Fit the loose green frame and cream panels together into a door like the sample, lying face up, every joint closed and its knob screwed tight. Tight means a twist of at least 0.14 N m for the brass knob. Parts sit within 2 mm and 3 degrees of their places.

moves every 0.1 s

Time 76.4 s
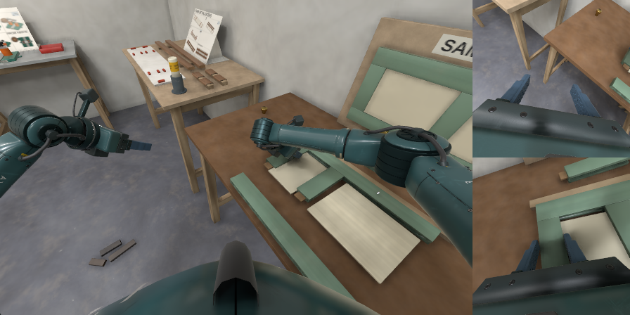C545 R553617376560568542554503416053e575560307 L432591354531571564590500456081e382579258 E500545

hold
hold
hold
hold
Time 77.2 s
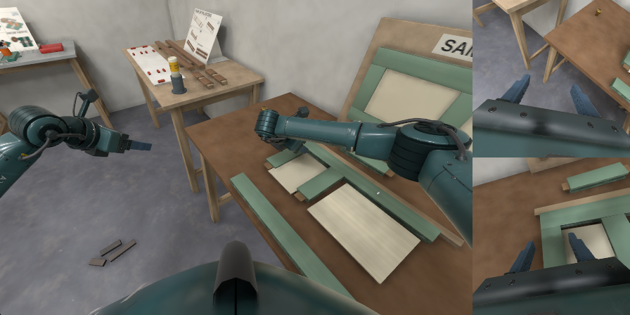C545 R555609377558568545559503419066e579556307 L432591354531571564590500456081e382579258 E500545

R517490502499487501503
R521496502499484501500
R523498502498481502500
R523499502498481502500
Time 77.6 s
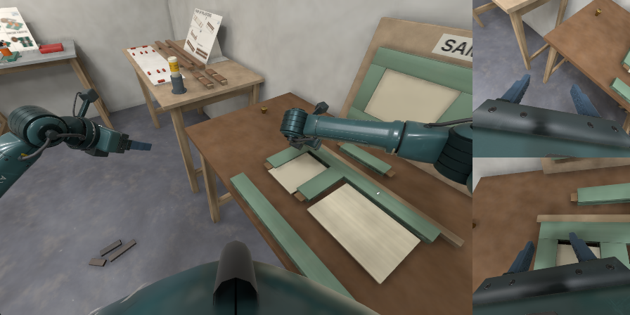C545 R563607377544570556577503436069e594552302 L432591354531571564590500456081e381579258 E500545

R522500501498481501503
R522501501498481501500
R523501501499481502500
R523500501499481502500
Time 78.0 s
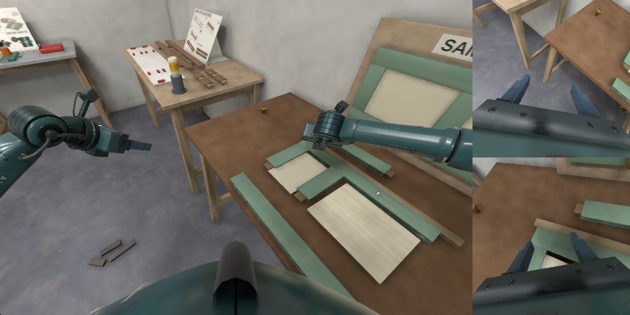C545 R573607378526572565592503460072e609550292 L432591354531571564590500456081e381579258 E500545

R523500500498481501503
R523500500498481501500e523491477
R522500500498481501500e520491478
R523500500498481500500e517491480
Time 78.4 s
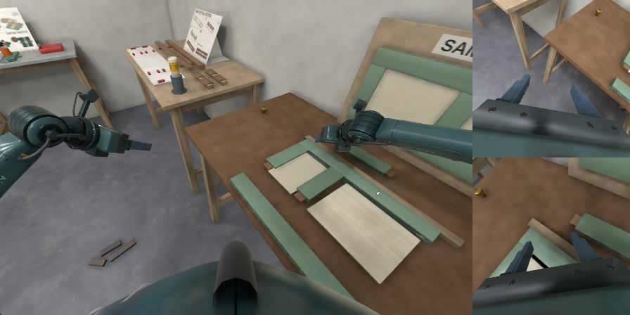C545 R582607378506574567599503488075e619547282 L432591354531571564590500456081e381579258 E500545

R523501499498481500503
R522500499498481500500
R523499499498481500500
R523499499498480500500
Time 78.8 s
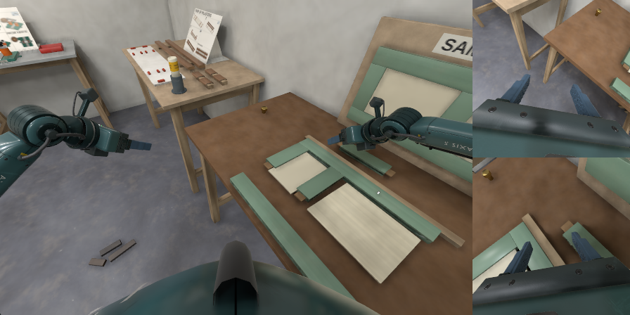C545 R592607377488576564599502516078e624544276 L432591354531571564590500456081e381579258 E500545

R523500499498480500503
R523500499498481499500
R523501498498481499500
R521501498498481499500
